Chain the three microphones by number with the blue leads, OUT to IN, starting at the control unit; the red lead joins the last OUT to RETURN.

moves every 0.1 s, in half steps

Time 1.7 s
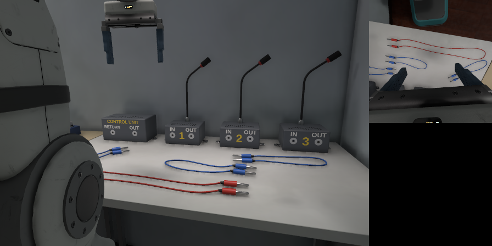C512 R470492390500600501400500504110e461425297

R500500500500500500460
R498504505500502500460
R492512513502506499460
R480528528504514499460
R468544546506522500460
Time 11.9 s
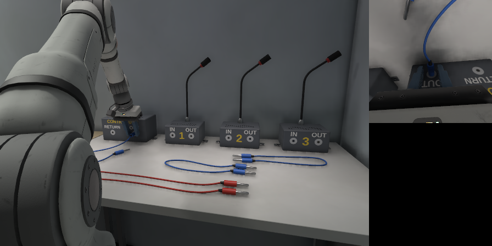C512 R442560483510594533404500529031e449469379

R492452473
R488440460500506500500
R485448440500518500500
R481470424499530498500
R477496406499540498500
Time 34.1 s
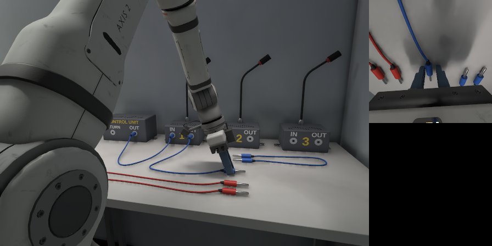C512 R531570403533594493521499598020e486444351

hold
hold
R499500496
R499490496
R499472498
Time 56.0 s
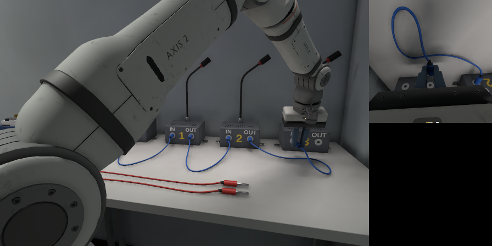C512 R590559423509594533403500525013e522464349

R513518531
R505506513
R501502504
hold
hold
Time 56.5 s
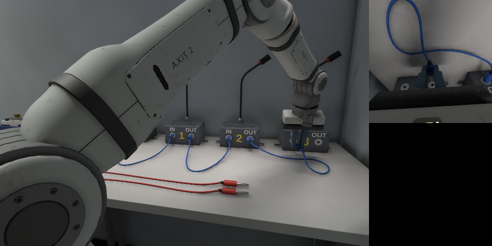C512 R592561427509594533404500528013e523468352

R503500509502500499500
R507500521
R509500531
R510500533
R510500533
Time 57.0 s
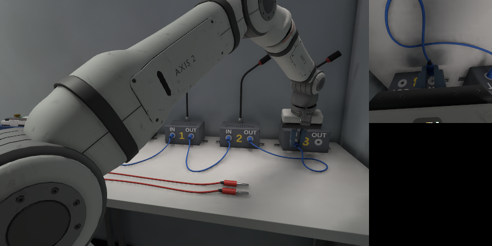C512 R594561433509594533404499528013e524472355

R510500533
R510502535
R510500533
R512500532
R511500530
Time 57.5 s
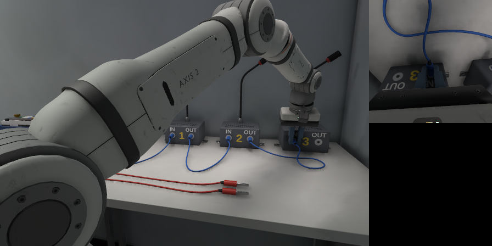C512 R596561440508594532404499528013e526480359

R507500521
hold
hold
R506502517
R504500511
R504500505
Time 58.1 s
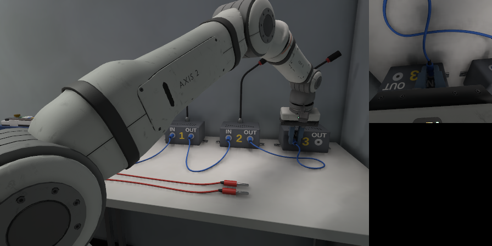C512 R596561440509594532404499528013e526480359

R502500499
hold
R501500497
hold
hold
R501500497502500499518
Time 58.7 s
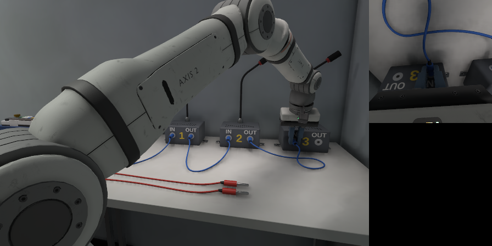C512 R596562440509594533404500528013e526479359

hold
hold
R500498500
hold
hold
R500500500
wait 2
R498490494
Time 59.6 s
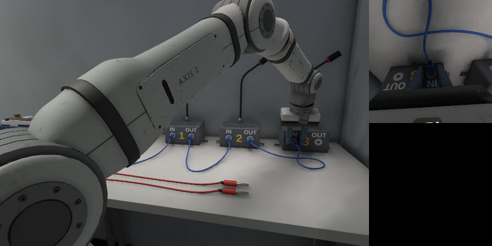C512 R596561439510594534404500528031e526478358

R496476489
R492454477500502500500
R484442467500506500500
R470448458500514500500
R453464453500526500500
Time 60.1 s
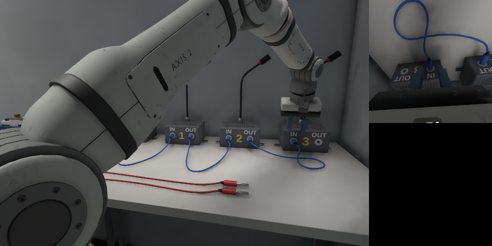C512 R592551433511593534405500533031e521467353

R432484448499538498500
R418494442499550498500
R409498437502556499500
R409500435502558499500
R406502434499558498500
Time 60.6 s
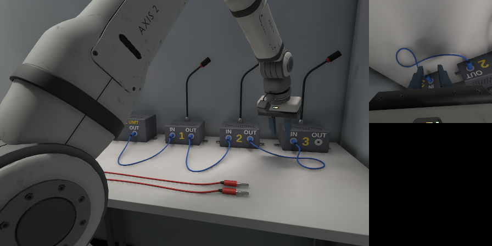C512 R572549418526593527428500569031e504447343

R404502433499558498500
R404502433501560497500
R405500430501560497500
R405502432499560498500
R407504431499560498500
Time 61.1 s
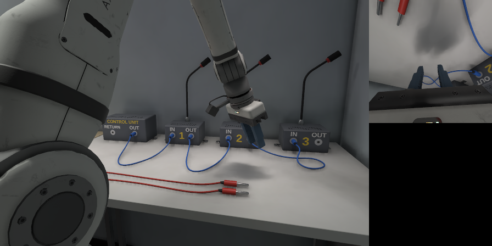C512 R547550401538592511471500596031e486436335

R409508435499558498500
R412514438499554498500
R425518446500548500500
R440520456500538500500
R458516471500528500500
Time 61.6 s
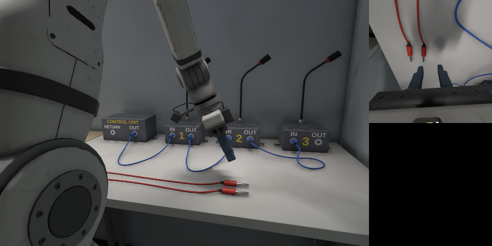C512 R527553386540591495514500599031e477432331

R474512482498516501500
R488506491500508500500
hold
hold
hold
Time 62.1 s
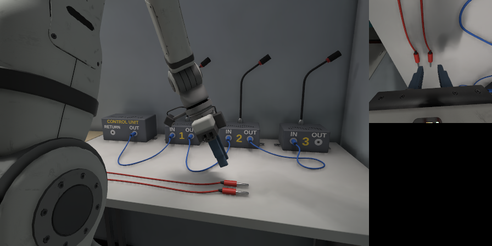C512 R523555384540591491522500598031e476432332

R504508501498502501500
R508520499498504501500
R516540496500508500500
R521552494500510500500
R519554495500508500500
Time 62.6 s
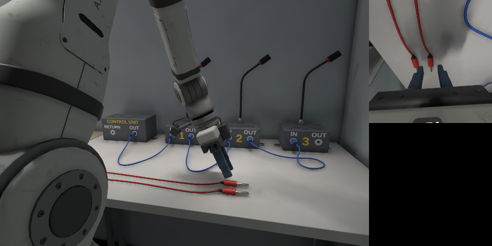C512 R527563383539591488527501596031e480435338

R514548497
R508534497
R504522499
R500512500
hold
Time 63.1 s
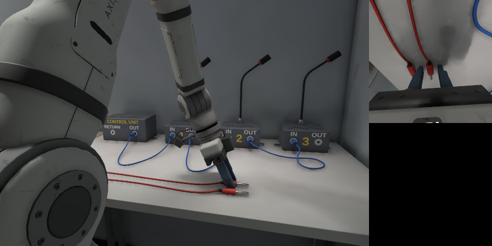C512 R528570383539591488528500596031e483439343

hold
R497504499501500502468
hold
hold
hold
